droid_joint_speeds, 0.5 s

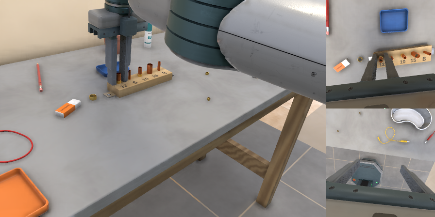R joints 115 35 -89 99 113 -102 67, 567 -171 1070, 0 0 -100, 0 -100 0, 128. L joints 95 18 -92 41 92 -90 24, 826 233 885, 5 0 -100, 0 -100 0, 23. Torso joints 575. Camera 303 601 1194, 59 -61 -52, -68 -73 8

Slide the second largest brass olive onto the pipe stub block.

[0.00, 0.00, 0.00, 0.00, 0.00, 0.00, 0.00, 0.00, 0.06, -0.02, 0.02, -0.04, 0.01, -0.07, -0.02, 0.84, 0.000]
